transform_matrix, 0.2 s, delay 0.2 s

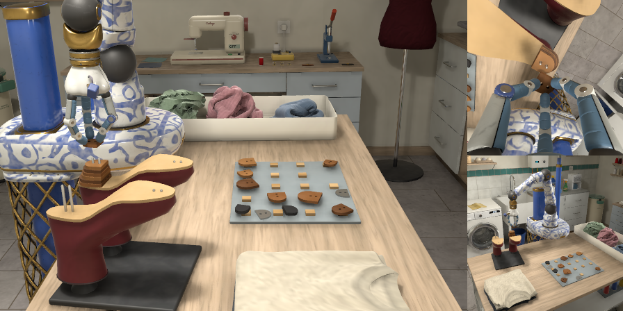R 90 -388 275, -4 -1 -100, -99 12 3, 22, tips 0 -18 147, 17 10 147, -17 10 147. Base. Camera 424 -1460 637, -3 93 -36, 100 3 -2
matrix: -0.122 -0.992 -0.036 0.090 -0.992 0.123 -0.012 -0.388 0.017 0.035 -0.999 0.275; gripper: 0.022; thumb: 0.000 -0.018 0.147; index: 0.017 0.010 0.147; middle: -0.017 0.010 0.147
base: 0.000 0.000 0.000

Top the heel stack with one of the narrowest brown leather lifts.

matrix: -0.129 -0.991 -0.021 0.101 -0.991 0.130 -0.016 -0.412 0.019 0.019 -1.000 0.259; gripper: 0.007; thumb: 0.000 -0.005 0.140; index: -0.002 -0.001 0.136; middle: 0.001 0.000 0.137
